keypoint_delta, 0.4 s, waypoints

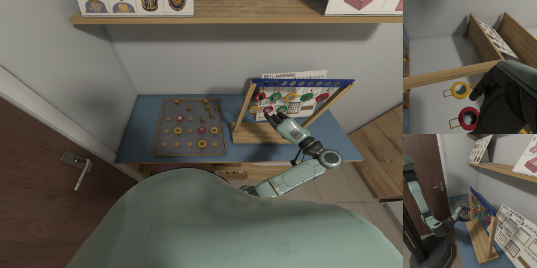R 353 528 420, -10 44 89, -77 -60 21, 46, tips 20 12 149, 19 100 150, 8 53 89, -14 48 80. Base. Camera 1550, 0 84 54, 100 0 0

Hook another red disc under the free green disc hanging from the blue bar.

R326488504544554429574571478t500500500i500500500m500500500r500500499 B500500500
